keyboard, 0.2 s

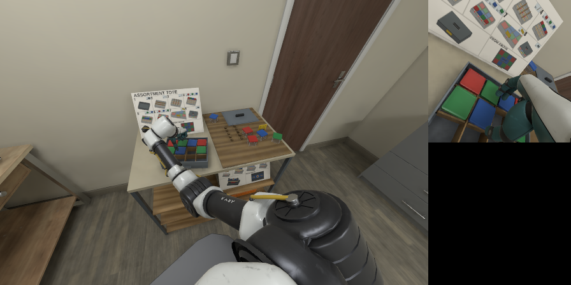R -191 556 567, 9 100 -1, 8 0 100, 59, tips 15 10 125, 24 83 126, 7 84 125, -10 40 66, -22 39 59. Base. Head -40 43. Camera 661, 1 69 72, 100 -1 0

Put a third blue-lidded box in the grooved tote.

> d6 r1 w2 q1 z7 thumb 0 -4 0 index 0 3 0 middle 0 4 0
